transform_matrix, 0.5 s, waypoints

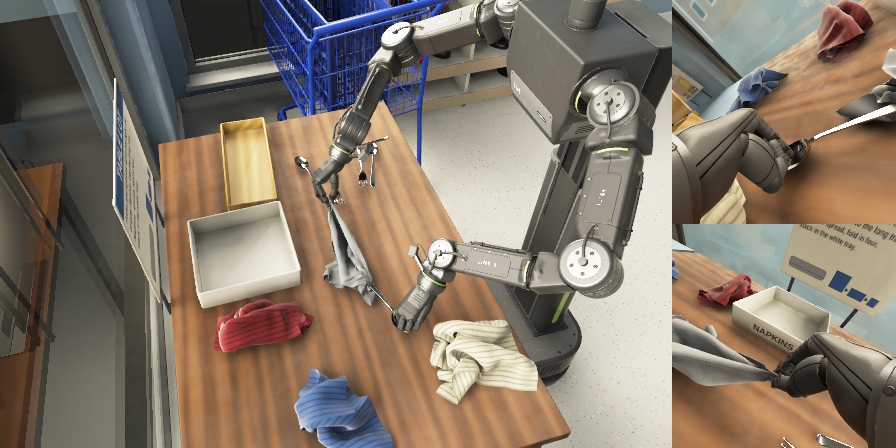R 592 -80 882, -1 34 -94, 100 9 2, 0, tips 14 34 105, 18 44 106, 3 38 106, -11 38 102, -23 40 92. L 508 282 813, 12 -3 -99, -81 -58 -8, 0, tips 17 -37 67, 14 -40 105, 5 -36 62, -9 -34 55, -19 -33 50. Base. Camera 789 919 1906, -14 -66 -74, -97 24 -3
right matrix: -0.086 0.996 -0.013 0.592 0.935 0.086 0.343 -0.080 0.343 0.017 -0.939 0.882; gripper: 0.000; thumb: 0.014 0.034 0.105; index: 0.018 0.044 0.106; middle: 0.003 0.038 0.106; ring: -0.011 0.038 0.102; little: -0.023 0.040 0.092
left matrix: 0.570 -0.812 0.124 0.508 -0.816 -0.577 -0.028 0.282 0.095 -0.085 -0.992 0.813; gripper: 0.000; thumb: 0.017 -0.037 0.067; index: 0.014 -0.040 0.105; middle: 0.005 -0.036 0.062; ring: -0.009 -0.034 0.055; little: -0.019 -0.033 0.050
base: 0.000 0.000 0.000

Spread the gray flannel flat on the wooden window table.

right matrix: -0.086 0.996 -0.015 0.596 0.936 0.086 0.343 -0.112 0.343 0.015 -0.939 0.896; thumb: 0.018 0.070 0.083; index: 0.015 0.022 0.095; middle: 0.005 0.028 0.099; ring: -0.011 0.039 0.102
left matrix: 0.573 -0.811 0.118 0.507 -0.815 -0.579 -0.025 0.285 0.089 -0.081 -0.993 0.807; index: 0.012 -0.053 0.107; little: -0.018 -0.033 0.050
